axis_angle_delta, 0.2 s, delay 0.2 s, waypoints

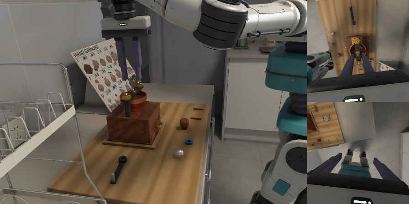R 305 7 347, 0 0 -100, 0 -100 0, 128. L 428 481 220, 2 -6 -100, 92 40 0, 30. Base. Camera -36 998 415, 56 -74 -38, -81 -58 -5

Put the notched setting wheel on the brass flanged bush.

right position: 0.0 0.0 0.0
left position: 0.2 -1.0 1.3; rotation: -0.82 -0.56 -0.07 0.8; gripper: 5.6
base: 0.0 0.0 0.0
